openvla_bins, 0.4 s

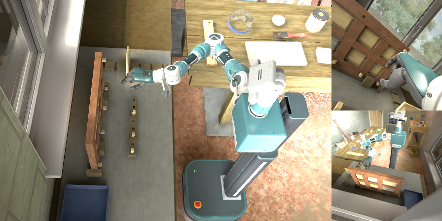R -180 -118 1678, -70 36 61, -71 -36 -61, 24, tips 15 20 124, 15 74 125, 7 43 75, -10 41 66, -21 39 59. Base. Camera 1615, 10 -49 -86

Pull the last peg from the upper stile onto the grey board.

116 83 103 128 62 165 64 128 128 128 128 128 128 128 128 128 128 128 128 128 128 128 128 128 128
